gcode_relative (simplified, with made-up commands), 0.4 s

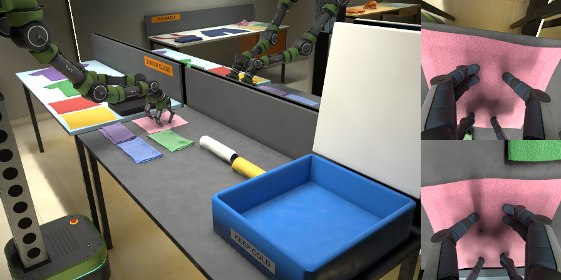R 712 -90 823, 0 0 -100, -100 0 0, 40, tips 0 -29 145, 12 28 147, -12 28 147. L 722 45 824, 0 0 -100, 100 0 0, 39, tips 0 29 145, 12 -28 146, -12 -27 146. Base. Camera -242 -1892 1644, 52 74 -42, 81 -59 -4

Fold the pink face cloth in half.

T1 G91 G1 X0.1 Y0.1 Z-1.0
T2 G91 G1 X-0.9 Y-0.1 Z-1.6 A0.0 B0.0 C0.0 S39.1
